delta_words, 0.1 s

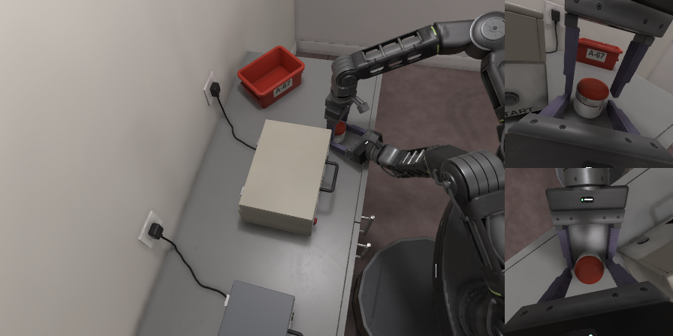R 169 991 692, 0 100 0, -59 0 -81, 78. L 172 1026 687, -63 36 69, 74 0 67, 80. Camera 1865, -10 87 49, 99 12 0

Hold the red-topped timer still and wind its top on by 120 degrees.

R right 0 close 37 L right 0 close 38
